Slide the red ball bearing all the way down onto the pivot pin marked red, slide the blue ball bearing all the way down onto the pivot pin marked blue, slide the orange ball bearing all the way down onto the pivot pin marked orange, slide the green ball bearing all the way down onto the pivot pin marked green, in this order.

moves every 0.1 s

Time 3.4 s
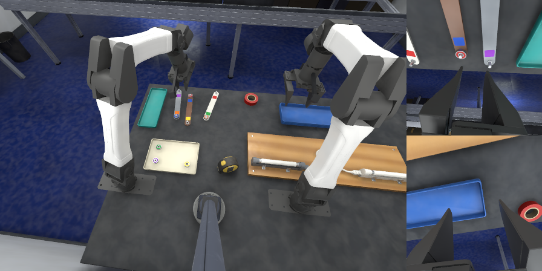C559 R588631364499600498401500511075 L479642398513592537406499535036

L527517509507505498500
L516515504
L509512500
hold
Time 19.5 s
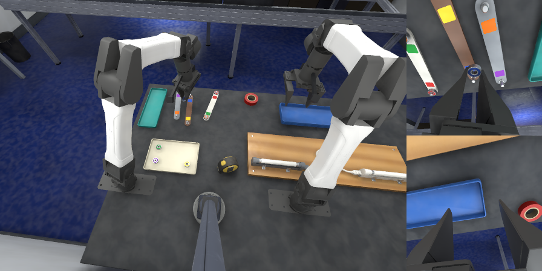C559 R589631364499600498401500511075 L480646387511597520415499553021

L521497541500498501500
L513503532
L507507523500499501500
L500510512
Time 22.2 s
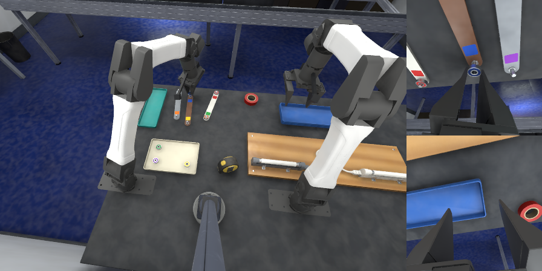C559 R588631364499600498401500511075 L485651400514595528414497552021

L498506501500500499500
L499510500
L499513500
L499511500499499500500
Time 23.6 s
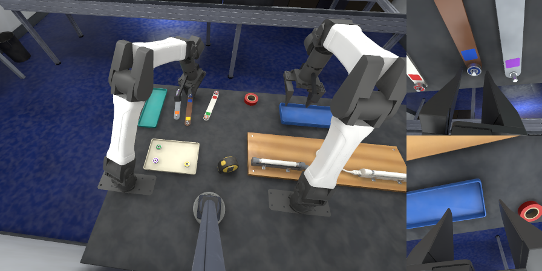C559 R588631364499600498401500511075 L485653400515595528414498552036

L513479483497506501500
L522482467494509503500
L529486455492512505500
L533491447490514506500
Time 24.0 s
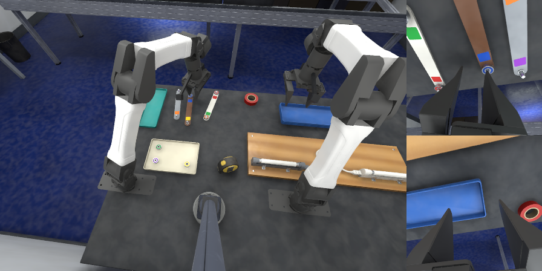C559 R588631364499600498401500511075 L491648391513597520419499559036

L532495446489515507500
L529497450490514508500
L525502456491513508500
L518508466493510506500
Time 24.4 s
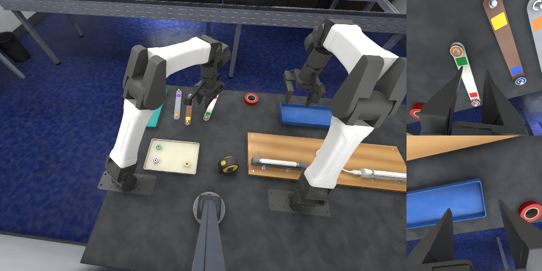C559 R588631364499600498401500511075 L501646374508599507430500572036

L511513477495506504500
L507512487
L503510492
L501507496499500501500
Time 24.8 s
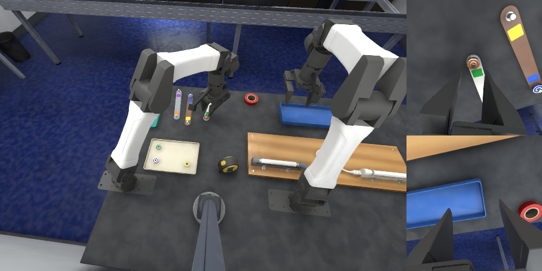C559 R588631364499600498401500511075 L505650368505600503434501575036

L500505498
hold
hold
L500507499
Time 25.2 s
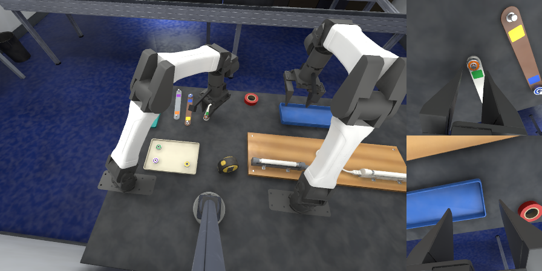C559 R588631364499600498401500511075 L504650368505600503434501575036

L500511498
L501514497
L500514498499500501500
L500512499
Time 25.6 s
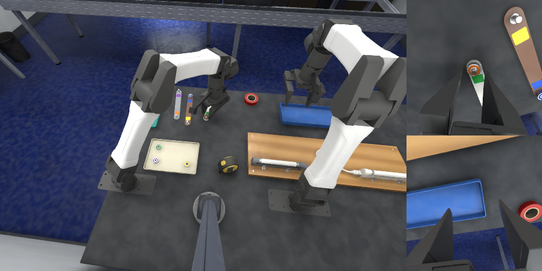C559 R588631364499600498401500511075 L505653368504600503434501575036

L500509499
hold
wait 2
L501502499
L501500499500500500464
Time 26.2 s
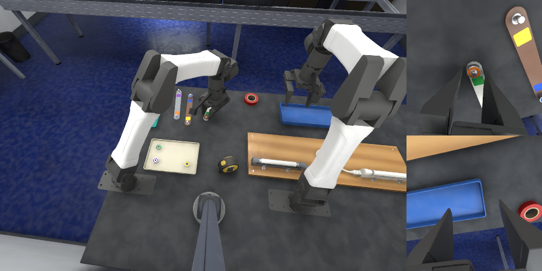C559 R588631364499600498401500511075 L505655368504600502434501575036

L501500500
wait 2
L501500500
L500499501
L500497502499500500500
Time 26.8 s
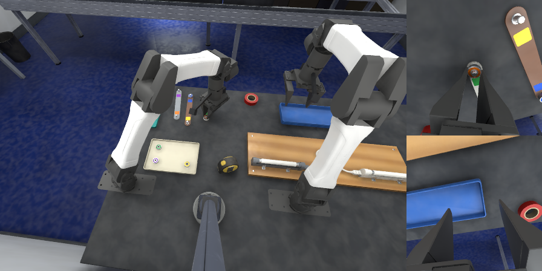C559 R588631364499600498401500511075 L504655368504600502434501575021

L500494502
L501490502500500499500
L500489502
L500489502
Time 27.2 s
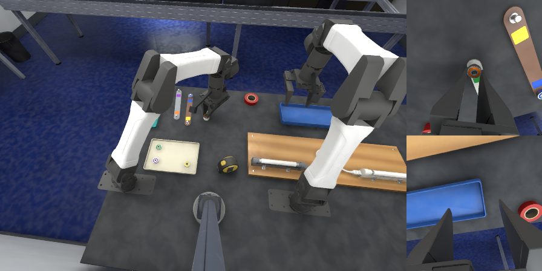C559 R588631364499600498401500511075 L504652368504600502434501575021

L500487502
L500486502
L500489501
hold
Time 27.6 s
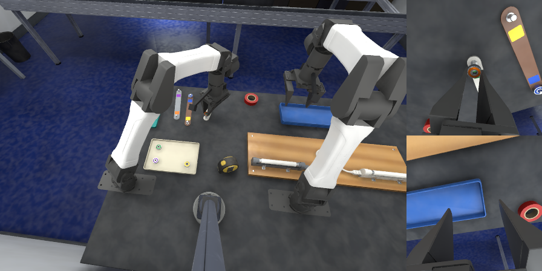C559 R588631364499600498401500511075 L504649368504600502434501575021

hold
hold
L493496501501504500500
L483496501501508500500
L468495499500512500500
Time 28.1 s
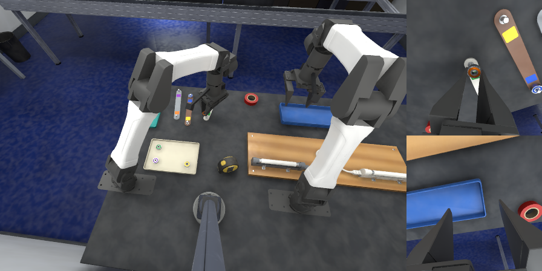C559 R589631364499600498401500511075 L501649368504600502438501579021

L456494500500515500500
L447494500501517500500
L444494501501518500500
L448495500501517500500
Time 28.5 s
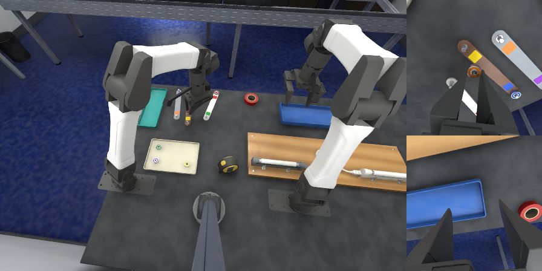C559 R588631364499600498401500511075 L483647369504600502455500589021

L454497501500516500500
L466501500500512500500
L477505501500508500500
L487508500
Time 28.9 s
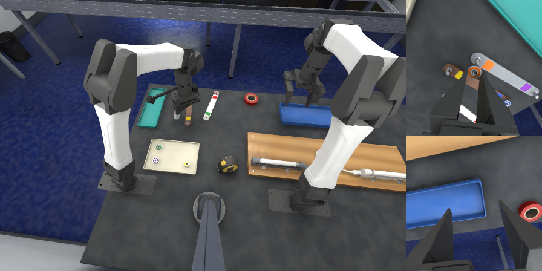C559 R588631364499600498401500511075 L472648369503600501467500594021

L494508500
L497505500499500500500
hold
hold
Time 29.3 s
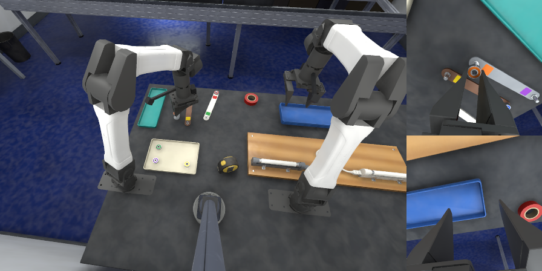C559 R588631364499600498401500511075 L471649369503600501467500595021

hold
L502501501499501501500
L503500501499503504500
L502500502498503505500
L502500501498503506500
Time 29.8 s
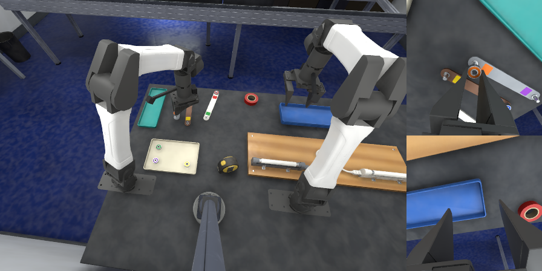C559 R588631364499600498401500511075 L471650369500600499469500595021

L502501501498502505500
L501501501499502505500
L501501502
L501501502500501502500
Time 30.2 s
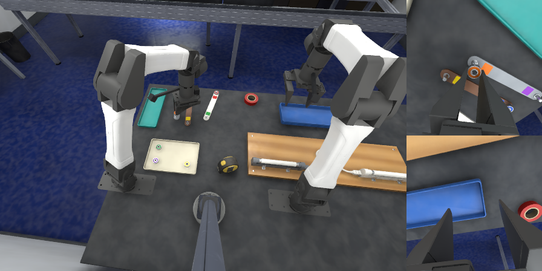C559 R588631364499600498401500511075 L472650369494600498471501596021

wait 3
L498501501
L496502500500499501500
L496503499
L497504499
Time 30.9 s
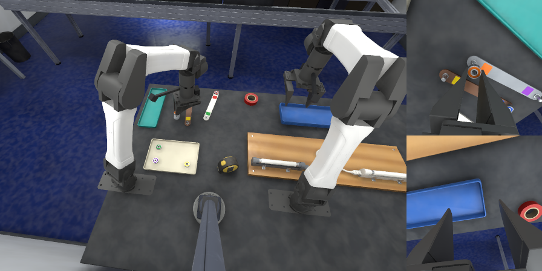C559 R588631364499600498401500511075 L471650370494600498471500596021

L497503499
L498502500
hold
hold
L498502500
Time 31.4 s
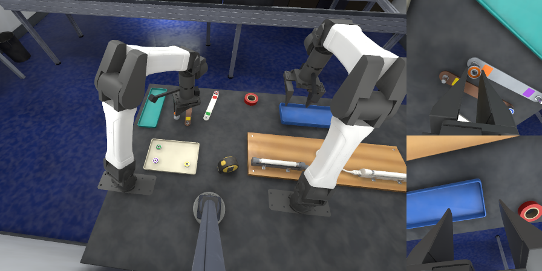C559 R588631364499600498401500511075 L471651369494600498471500596021

L498503500
L497503500
L498504500
L498505500
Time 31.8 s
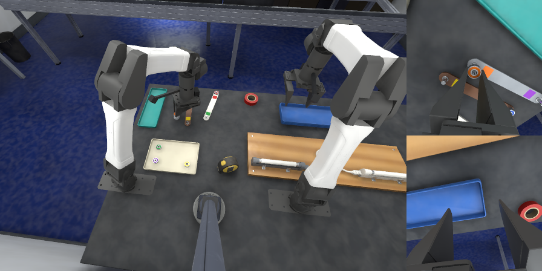C559 R588631364499600498401500511075 L471652369494600498471500596021

L498505501
L499507500
L501510499499501501500
L500512499
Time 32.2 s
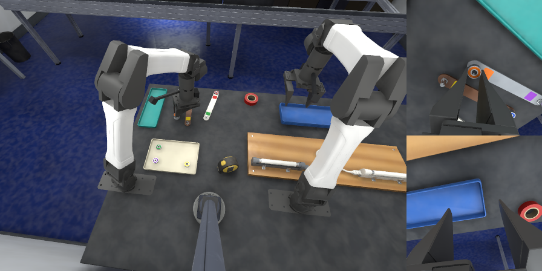C559 R588631364499600498401500511075 L471653369494600498471500596021

L500512499
hold
L500505500
hold
L500505499
L500505499500501501515
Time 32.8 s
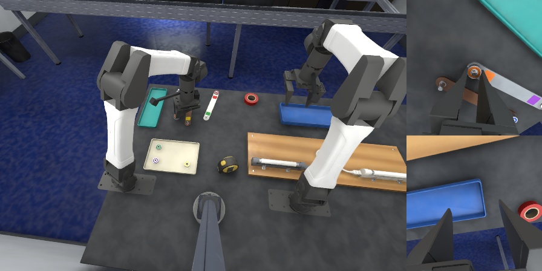C559 R588631364499600498401500511075 L471655369493600497471501596021

hold
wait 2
L500502500500500500500
L500494501
L501485500501500499500
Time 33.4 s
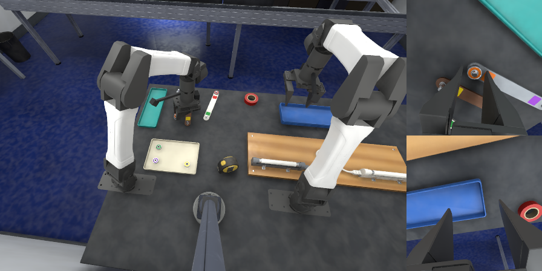C559 R588631364499600498401500511075 L471656369493600497471501596036

L498479490501499498500
L492478477501498497500
L485482461502496496500
L480489448502495496500
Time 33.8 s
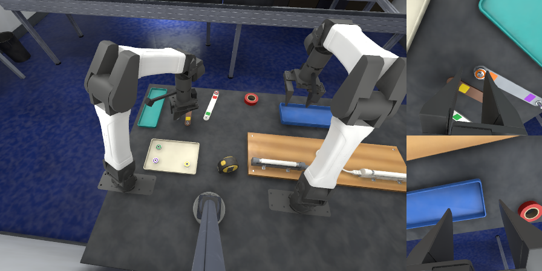C559 R589631364499600498401500511075 L469649362496600498469500595036

L476495440503495495500
L475499438503495495500
L476501441502495495500
L479503448502495496500
